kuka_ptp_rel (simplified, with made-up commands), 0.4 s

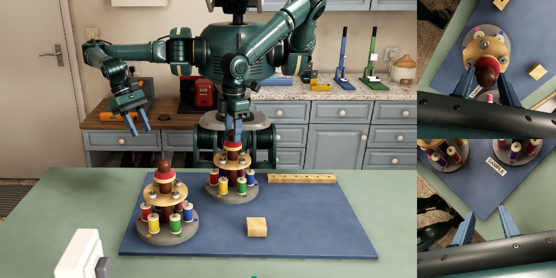R joints 107 91 -106 123 -78 65 -25, 384 -315 189, 27 39 -88, 82 -57 0, 43. L joints 130 -4 -134 86 -38 58 173, 446 -26 202, 0 0 -100, 91 42 0, 43. Torso joints 473. Base. Camera 1435 -66 643, -91 -3 -42, -3 100 -1

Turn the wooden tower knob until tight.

R: PTP_REL {A1 0.00, A2 -0.06, A3 -0.01, A4 -0.02, A5 -0.01, A6 -0.01, A7 0.05}
L: PTP_REL {A1 -0.10, A2 0.06, A3 -0.02, A4 -0.17, A5 -0.07, A6 0.09, A7 -0.03}
L: GRIP(2.6)
